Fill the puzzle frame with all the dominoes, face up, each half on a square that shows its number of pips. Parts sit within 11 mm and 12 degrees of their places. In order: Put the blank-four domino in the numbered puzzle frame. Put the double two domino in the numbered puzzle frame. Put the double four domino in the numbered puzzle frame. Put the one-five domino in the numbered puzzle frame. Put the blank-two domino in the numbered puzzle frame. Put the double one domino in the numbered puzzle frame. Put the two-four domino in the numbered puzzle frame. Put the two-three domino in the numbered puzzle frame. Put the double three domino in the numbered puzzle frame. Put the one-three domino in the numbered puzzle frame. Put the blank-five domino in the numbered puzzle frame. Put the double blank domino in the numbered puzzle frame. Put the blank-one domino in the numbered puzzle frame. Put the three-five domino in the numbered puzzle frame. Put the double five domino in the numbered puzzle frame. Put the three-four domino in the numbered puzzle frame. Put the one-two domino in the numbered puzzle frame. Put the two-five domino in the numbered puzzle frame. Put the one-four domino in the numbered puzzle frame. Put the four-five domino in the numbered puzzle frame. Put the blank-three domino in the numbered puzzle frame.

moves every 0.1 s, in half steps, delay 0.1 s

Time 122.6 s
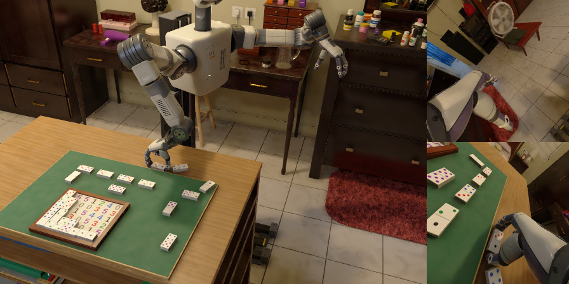C534 R448745577499600501409499542064t515508624i524587625m506586625r490540566l479539560e436627575 L625677658500600500420500560096t515512623i521394624m504394625r487393622l472396602e612672744

Rt500505500i500495500m500495500
Rt500499500i500495500m500501500
Rt500502500i500499500m500499500
Rt500508500i500498500m500497500r500500499l500500499
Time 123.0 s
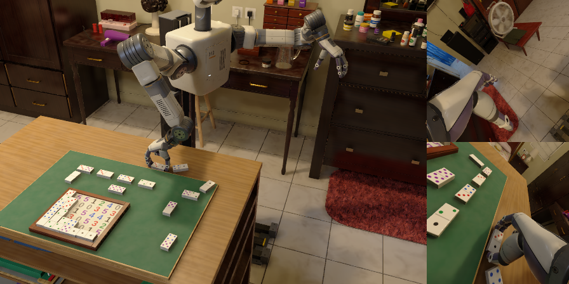C534 R448745577499600501409499542058t515509624i524582626m506583625r490540566l479539560e436627575 L625677658500600500420500560096t515512623i521394624m504394625r487393622l472396602e612672744

Rt501513499i499497499m500494499r500500497l501500497
R500498500i499495500
R498480501501500502500t501512499i499494500m500493499r500500497l501501497
R499464503i500493500r500500497l501500497
R501470502t500512499l500500498
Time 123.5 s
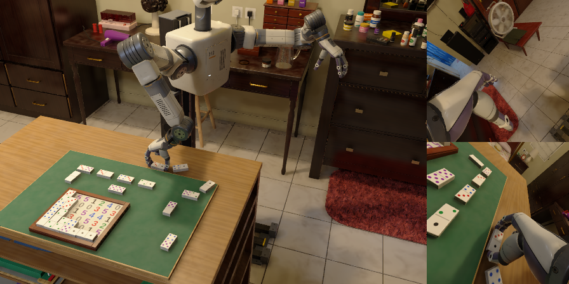C534 R448744577499600501409498542056t515512624i523583626m507583625r490540562l479539557e436626576 L625677658500600500420500560096t515512623i521394624m504394625r487393622l472396602e612672744

R501488502r500500497l500500498
hold
Rr500501497l500501498
hold
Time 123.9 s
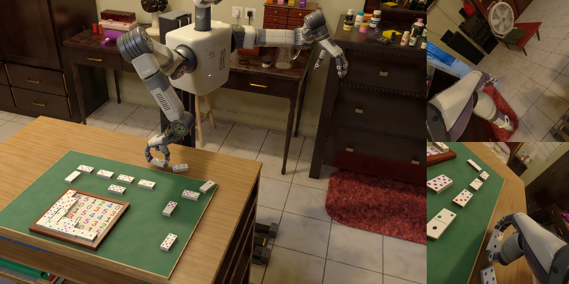C534 R448740578498600501409498542056t515512624i524582626m507582625r491540559l479540554e436622578 L625677658500600500420500560096t515512623i521394624m504394625r487393622l472396602e612672744

hold
R490468489500492500500r499501499l500501499
R477442471500482500500
R452446443500462500500
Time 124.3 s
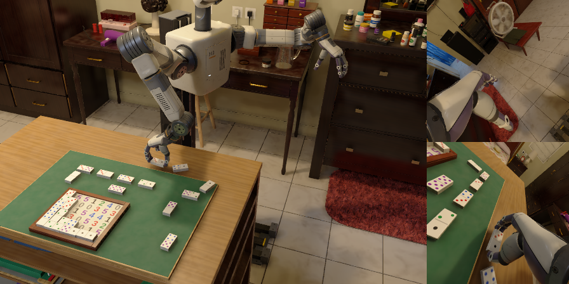C534 R448739577498600502408498540056t515512624i524582626m507582625r490541557l479541552e436621579 L625678658500600500420500560096t515512623i521394624m504394625r487393622l472396602e612672744

R429474424500446500500r500501499l500501499e487466533
R418492411500436500500e488478526
R417496405498434501500e486484522
R417496405499434503500e483490520
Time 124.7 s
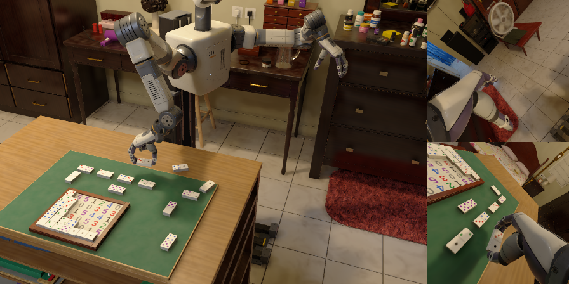C534 R435731562499600501400499507056t515512624i524582626m507582625r490542556l478542551e432612587 L625677658500600500420500560096t515512623i521394624m504394625r487393622l472396602e612672744

R418494407498434501500e481494516
R416498406498432501500e477500511
R416500406498434501500e474508506
R415504404498434501500e470518502
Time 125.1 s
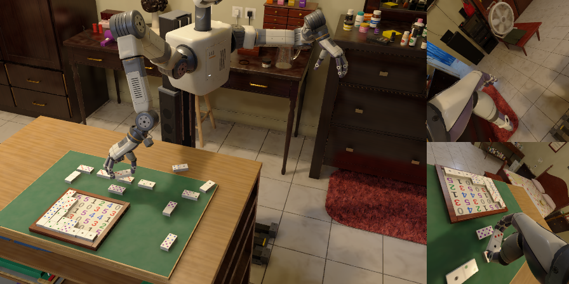C534 R418730543498600500408498461056t515512624i524582626m507582625r490542556l478542551e428611591 L625677658500600500420500560096t515512623i521394624m504394625r487393622l472396602e612672744

R417504405498434501500
R416504406498432501500
R417506409498436501500
R428510422498444501500
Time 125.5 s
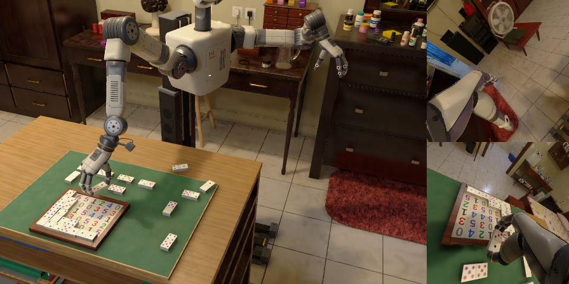C534 R401731524498600499436498423056t515512624i524582626m507582625r490542556l478542551e422616590 L625677658500600500420500560096t515512623i521394624m504394625r487393622l472396602e612672744

R444514436498456501500
R465514457498470501500
R480514474498482501500
R492512488
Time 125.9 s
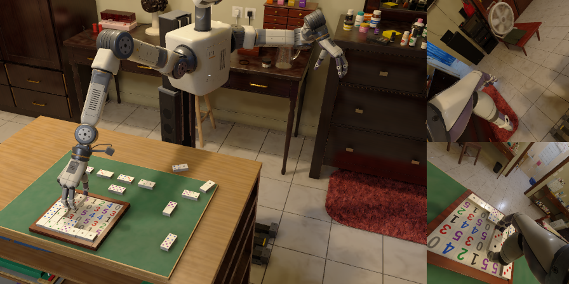C534 R389733510498600499464498407056t515512624i524582626m507582625r490542556l478542551e417625586 L625677658500600500420500561096t515512623i521394624m504394625r487393622l472396602e612672744

R496514496
R497520499
R498526501
R498522501
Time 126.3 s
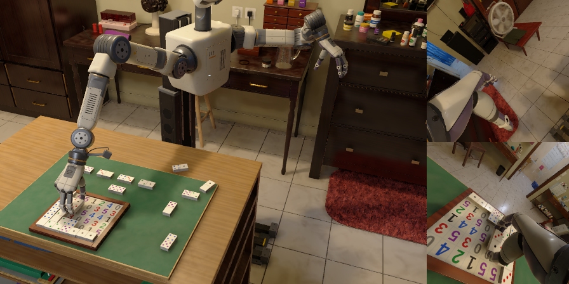C534 R387736509498600498467497406056t515512624i524582626m507582625r490542556l478542551e414629585 L625677658500600500420500560096t515512623i521394624m504394625r487393622l472396602e612672744

R496510500500500500500
hold
hold
hold
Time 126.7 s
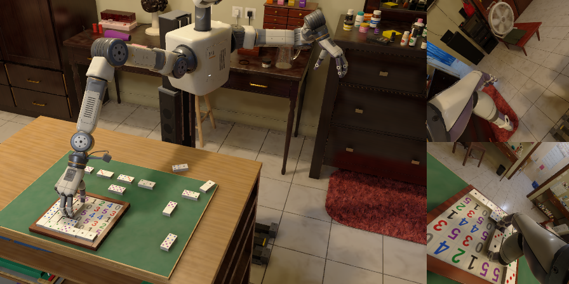C534 R387739509498600498467498406056t515512624i524582626m507582625r490542556l478542551e412632585 L625677658500600500420500560096t515512623i521394624m504394625r487393622l472396602e612672744

hold
Rt501506500i500497500m500497500
Rt499500500i500500501m500499500
Rt500498500i500502500m500502500
R500498500496500502500t500496500i500504500m500504500
R498494501488500504500t500491500i500509499m500509500r500499502l500499501
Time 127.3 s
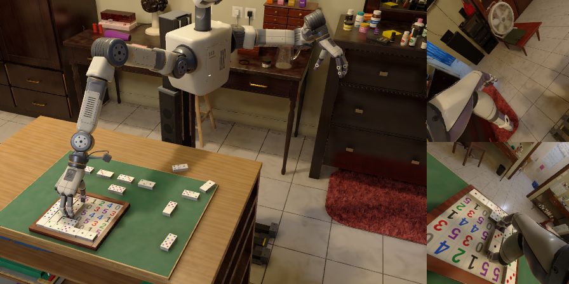C534 R387739509498600498467498406058t515510624i524583626m507584626r490542556l478542551e412632585 L625677658500600500420500560096t515512623i521394624m504394625r487393622l472396602e612672744

R498494501483500506500i500506500m500507500r500497503l501498505
R500494500481500507500t500496500r500499506l500499503e434526552
R497496486487500504500r500499504l501499505
R492498470r500500503l501499504e492520497
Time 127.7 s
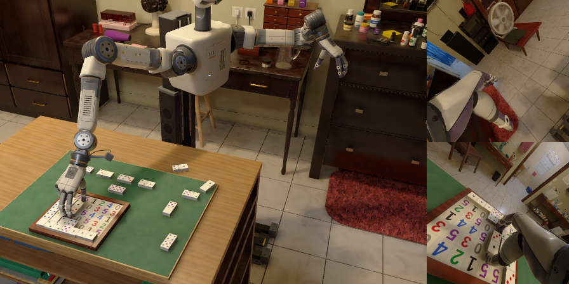C534 R386738509494599488467487407074t515502624i524591626m507591626r490540560l478540554e400635595 L625677658500600500420500561096t515512623i521394624m504394625r487393622l472396602e612672744

R491502469r500500502e505516484
R492500475r500500502l500499502e512508483
R494490487m500499500r500500502e511496490
R499478498r500500502l500500501e511482499
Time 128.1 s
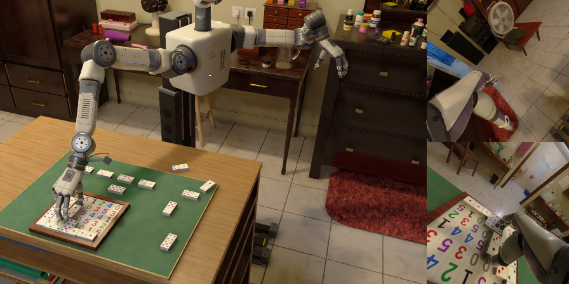C534 R385738503494599486467484407074t515502624i524591626m507592626r490540563l479539558e400638593 L626678658500600500420500560096t515512623i521394624m504394625r487393622l472396602e612672744

R511468504r500500502e514470502
R529468506502500499500e523462497
R563474507505502497500
R599484511509502496500
